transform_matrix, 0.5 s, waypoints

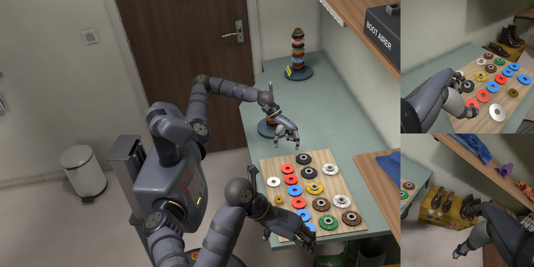R 460 -280 387, 0 0 -100, 100 0 0, 96, tips 15 -12 123, 21 106 124, 4 106 125, -13 107 122, -28 104 102. L 424 346 151, -7 -48 -87, -100 9 3, 45, tips 15 -5 124, 15 -89 126, 6 -43 74, -10 -40 66, -21 -39 59. Camera 511 -873 1256, -28 73 -62, 96 21 -18
right matrix: 0.000 1.000 0.000 0.460 1.000 0.000 -0.001 -0.280 -0.001 0.000 -1.000 0.387; gripper: 0.096; thumb: 0.015 -0.012 0.123; index: 0.021 0.106 0.124; middle: 0.004 0.106 0.125; ring: -0.013 0.107 0.122; little: -0.028 0.104 0.102
left matrix: -0.060 -0.996 -0.070 0.424 -0.870 0.087 -0.485 0.346 0.489 0.032 -0.872 0.151; gripper: 0.045; thumb: 0.015 -0.005 0.124; index: 0.015 -0.089 0.126; middle: 0.006 -0.043 0.074; ring: -0.010 -0.040 0.066; little: -0.021 -0.039 0.059

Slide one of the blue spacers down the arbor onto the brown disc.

right matrix: 0.000 1.000 0.000 0.460 1.000 0.000 0.000 -0.280 0.000 0.000 -1.000 0.387
left matrix: -0.327 -0.922 -0.207 0.460 -0.812 0.387 -0.438 0.217 0.484 0.025 -0.875 0.053; gripper: 0.046
